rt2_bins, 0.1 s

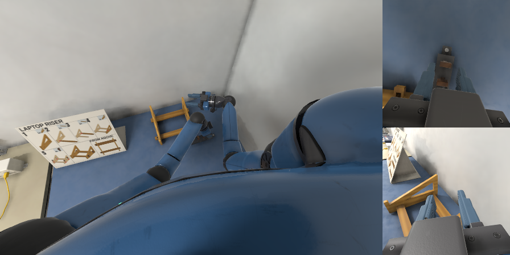R 579 -168 226, 53 82 -21, 84 -48 25, 42. L 406 -238 75, 0 -37 -93, -100 -1 0, 41. Base. Camera 91 -20 851, 44 -14 -89, -31 -95 0

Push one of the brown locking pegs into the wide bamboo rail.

0 128 128 128 128 128 128 140 129 128 124 128 128 128 144 128 128 128
